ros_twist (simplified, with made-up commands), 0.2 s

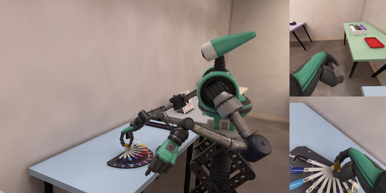R 533 58 71, 1 4 -100, 97 -26 0, 23, tips 15 28 124, 24 65 125, 7 66 126, -9 42 56, -22 41 51. L 261 584 219, 54 1 -84, 5 -100 2, 21, tips 15 -22 124, 15 -72 125, 7 -44 74, -9 -40 66, -21 -39 60. Base. Camera 64 1428 677, 25 -95 -20, -96 -27 4

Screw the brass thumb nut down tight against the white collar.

right_twist: {linear: {x: -0.008, y: -0.001, z: -0.001}, angular: {x: 0.73, y: 0.01, z: 1.30}}
right_gripper: {position: 0.027}
right_thumb: {thumb_x: -0.002, thumb_y: -0.007, thumb_z: 0.000}
right_index: {index_x: 0.001, index_y: 0.008, index_z: 0.000}
right_middle: {middle_x: 0.000, middle_y: 0.011, middle_z: 0.001}
right_ring: {ring_x: 0.000, ring_y: 0.000, ring_z: 0.000}
right_little: {little_x: 0.000, little_y: 0.000, little_z: 0.000}
left_twist: {linear: {x: 0.000, y: 0.000, z: 0.000}, angular: {x: 0.00, y: 0.00, z: 0.00}}
left_gripper: {position: 0.022}
left_thumb: {thumb_x: 0.000, thumb_y: 0.000, thumb_z: 0.000}
left_index: {index_x: 0.000, index_y: 0.000, index_z: 0.000}
left_middle: {middle_x: 0.000, middle_y: 0.000, middle_z: 0.000}
left_ring: {ring_x: 0.000, ring_y: 0.000, ring_z: 0.000}
left_little: {little_x: 0.000, little_y: 0.000, little_z: 0.000}
cmd_vel: {linear: {x: 0.000, y: 0.000}, angular: {z: 0.00}}
